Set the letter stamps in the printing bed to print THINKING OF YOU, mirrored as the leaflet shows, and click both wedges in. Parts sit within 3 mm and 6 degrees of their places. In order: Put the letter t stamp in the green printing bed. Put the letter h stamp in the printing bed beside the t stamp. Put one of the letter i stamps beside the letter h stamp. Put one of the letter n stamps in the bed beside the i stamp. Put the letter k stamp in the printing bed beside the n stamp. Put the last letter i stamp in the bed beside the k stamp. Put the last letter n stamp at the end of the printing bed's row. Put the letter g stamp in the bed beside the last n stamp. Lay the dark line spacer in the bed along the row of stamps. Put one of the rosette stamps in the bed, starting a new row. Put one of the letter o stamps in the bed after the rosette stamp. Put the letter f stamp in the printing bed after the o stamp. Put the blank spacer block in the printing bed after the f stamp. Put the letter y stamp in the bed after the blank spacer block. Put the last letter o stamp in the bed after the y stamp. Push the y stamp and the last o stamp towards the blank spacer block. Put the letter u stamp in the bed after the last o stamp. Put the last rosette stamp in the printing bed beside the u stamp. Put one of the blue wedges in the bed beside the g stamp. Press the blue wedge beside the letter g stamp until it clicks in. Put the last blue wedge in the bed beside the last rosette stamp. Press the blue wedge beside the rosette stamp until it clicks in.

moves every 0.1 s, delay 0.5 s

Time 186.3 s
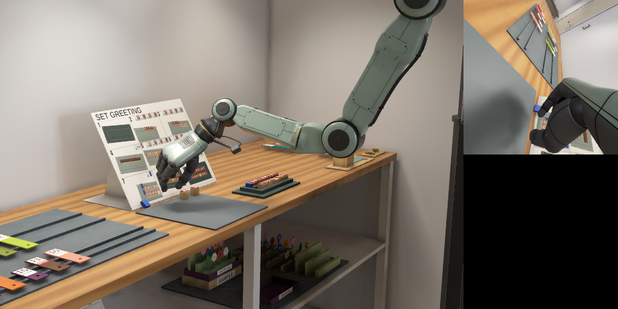C511 R457624752468588535425498434016t519532648i520581650m508553590r487549580e574581721

hold
R499501500
R496506499
R492510498
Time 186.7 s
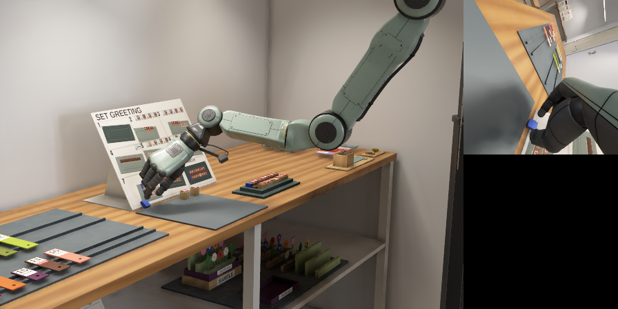C511 R447627746455584531441498420016t519532648i520581650m508553590r487549580e567576723

R491511500
R494511503
R496509503
R497506502
